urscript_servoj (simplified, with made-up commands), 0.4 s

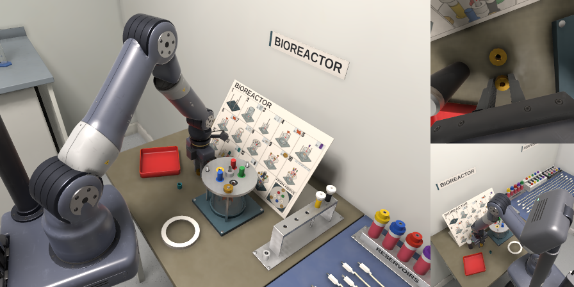R joints -29 54 90 0 36 19, 451 219 15, -1 0 -100, 17 -99 0, 25. Torso joints 577. Base. Camera 132 -557 772, 35 72 -60, 91 -42 2
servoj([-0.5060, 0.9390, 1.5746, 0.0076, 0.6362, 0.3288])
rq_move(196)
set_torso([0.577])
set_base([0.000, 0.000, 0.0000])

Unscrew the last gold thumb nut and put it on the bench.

servoj([-0.5054, 0.9398, 1.5761, 0.0062, 0.6351, 0.3291])
rq_move(164)
set_base([0.000, 0.000, -0.0001])
